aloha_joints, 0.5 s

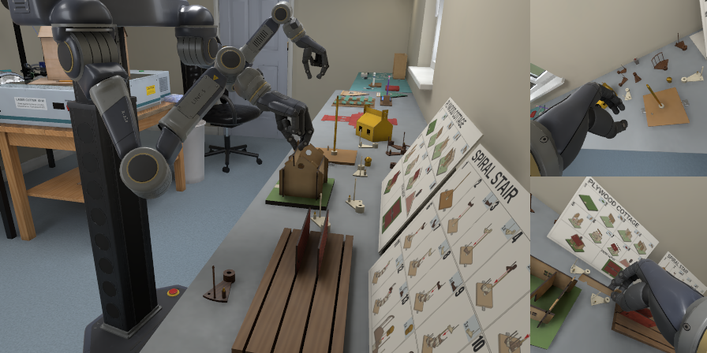R joints 15 44 -55 111 8 -93 41, 505 -24 184, 23 5 -97, 96 16 24, 0, tips 17 40 123, 28 51 125, 5 53 124, -10 40 59, -20 38 54. L joints 95 70 -45 105 62 -101 19, 359 522 281, 2 -1 -100, -87 -49 -1, 18, tips 15 -30 125, 23 -63 125, 6 -63 125, -10 -40 66, -21 -39 60. Torso joints 560. Base. Camera 817 -878 438, -40 85 -35, 91 42 0
[1.655, 1.227, -0.791, 1.833, 1.079, -1.761, 0.324, 0.18, 0.015, -0.030, 0.125, 0.023, -0.063, 0.125, 0.006, -0.063, 0.125, -0.010, -0.040, 0.066, -0.021, -0.039, 0.060, 0.261, 0.770, -0.962, 1.946, 0.132, -1.630, 0.710, 0.00, 0.017, 0.040, 0.123, 0.028, 0.051, 0.125, 0.005, 0.053, 0.124, -0.010, 0.040, 0.059, -0.020, 0.038, 0.054, 0.560, 0.000, 0.000, 0.000]

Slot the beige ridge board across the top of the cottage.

[1.655, 1.226, -0.791, 1.835, 1.080, -1.762, 0.326, 0.18, 0.015, -0.030, 0.125, 0.023, -0.063, 0.125, 0.006, -0.063, 0.125, -0.010, -0.040, 0.066, -0.021, -0.039, 0.060, -0.135, 0.909, -0.949, 1.728, 0.076, -1.750, 0.965, 0.00, 0.019, 0.071, 0.107, 0.019, 0.036, 0.117, 0.005, 0.039, 0.116, -0.010, 0.040, 0.059, -0.020, 0.038, 0.054, 0.561, 0.000, 0.000, 0.000]
